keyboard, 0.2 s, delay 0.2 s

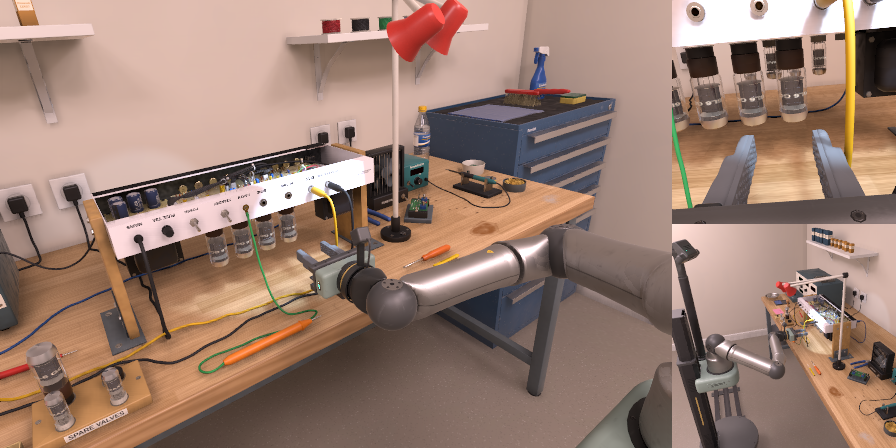R -66 380 707, -57 0 82, 82 0 57, 43. Base. Camera 1291, -3 42 91, 100 6 0

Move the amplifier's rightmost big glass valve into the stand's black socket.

> a11 f1 w28
